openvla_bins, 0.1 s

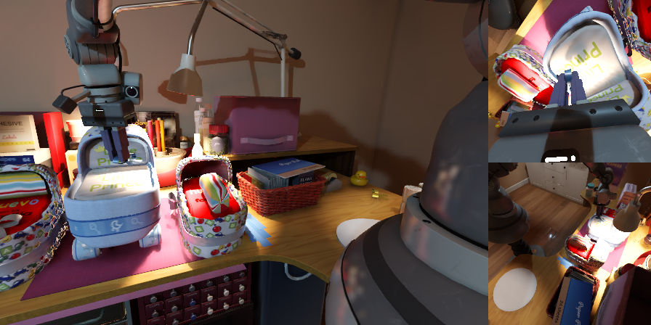R -287 -18 547, 1 91 42, -99 -4 11, 11. Camera 373, 2 -97 -26

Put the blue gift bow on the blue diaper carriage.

120 136 130 128 127 128 26
